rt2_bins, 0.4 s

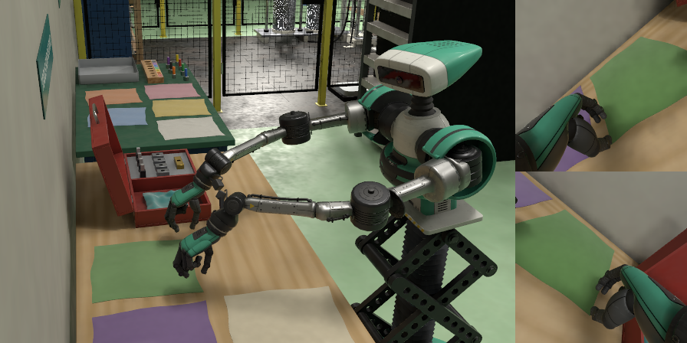R 728 -107 57, 0 0 -100, 100 -5 0, 31, tips 15 24 124, 24 70 125, 6 70 126, -10 40 66, -21 39 60. L 743 135 59, 0 -1 -100, -100 5 0, 31, tips 15 -24 124, 24 -70 125, 6 -70 125, -10 -40 66, -21 -39 60. Base. Camera 978 1469 951, -26 -87 -41, -96 28 2

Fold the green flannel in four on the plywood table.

0 129 128 104 128 129 124 172 128 128 128 128 128 128 128 128 128 128 128 128 128 128 128 131 127 103 128 126 128 172 128 128 128 128 128 128 128 128 128 128 128 128 128 128 128 128 128 128
